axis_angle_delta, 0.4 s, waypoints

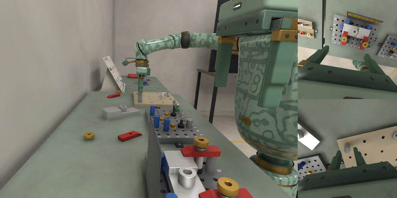R 520 -351 66, 0 0 -100, 0 -100 0, 38. L 420 343 224, -1 -1 -100, 0 -100 1, 110. Base. Camera 582 597 269, -11 -96 -25, -99 10 6

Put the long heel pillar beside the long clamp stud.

right position: 0.0 0.1 -3.3; rotation: -0.68 -0.44 -0.59 0.1
left position: 0.0 0.0 0.0
base: 0.0 0.0 0.0
